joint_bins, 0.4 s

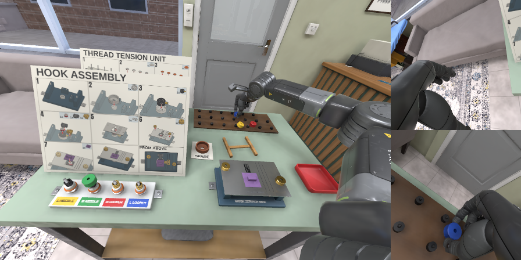R joints 125 70 -121 79 -104 56 -139, 576 -550 24, 0 0 -100, 89 -46 0, 14, tips 16 26 124, 15 68 126, 6 43 74, -10 40 66, -22 39 59. L joints 132 68 -67 100 92 -109 32, 419 369 312, 0 0 -100, -100 0 0, 96, tips 15 12 123, 21 -106 124, 4 -106 125, -13 -107 122, -28 -104 102. Torso joints 184. Base. Head -29 32. Camera 153 -44 415, 65 -41 -64, -48 -88 8

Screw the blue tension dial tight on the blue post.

129 128 128 128 128 129 128 0 128 133 127 129 124 127 128 128 125 128 128 126 129 128 127 128 128 128 128 128 128 128 255 128 128 128 128 128 128 128 128 128 128 128 128 128 128 128 128 128 128 128 128 128
